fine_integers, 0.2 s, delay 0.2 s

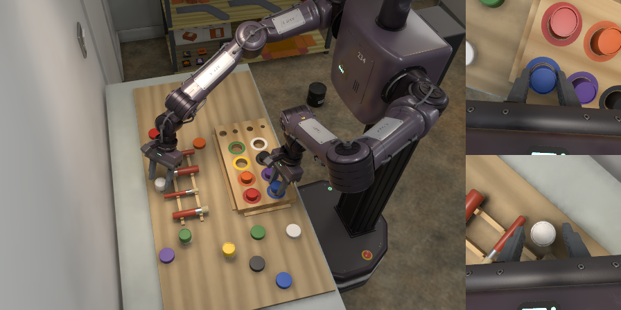R 729 -29 64, 32 28 -91, 65 -76 -1, 53. L 383 112 70, 25 5 -97, 19 -98 -1, 36. Base. Camera 758 803 1204, -20 -59 -78, -95 31 0
72865,-2860,6430,-27406,-10135,-6028,5334,38317,11202,7017,-30731,-2922,-3939,3621,0,0,0

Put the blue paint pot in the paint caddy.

72922,-2812,5191,-27418,-10125,-6040,5334,38320,11201,5607,-30733,-2915,-3953,1,-2,-18,3
